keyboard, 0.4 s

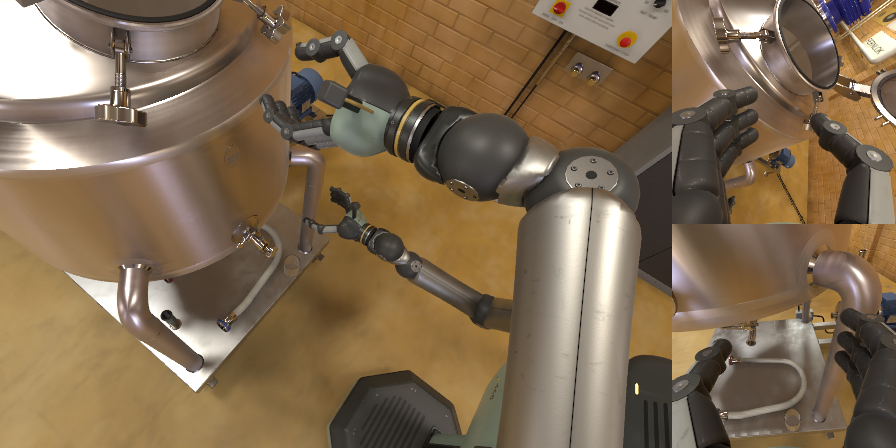R 81 872 556, -76 23 61, 62 -2 78, 103, tips 0 -61 145, 23 59 146, 0 59 146, -23 59 146. L -9 283 352, -74 26 62, 32 -68 66, 50, tips 0 35 145, 23 -33 147, 0 -33 147, -23 -33 147. Camera 1527, 12 86 50, 99 -14 0

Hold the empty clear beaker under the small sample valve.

R> f35 x1 L> f35 x1
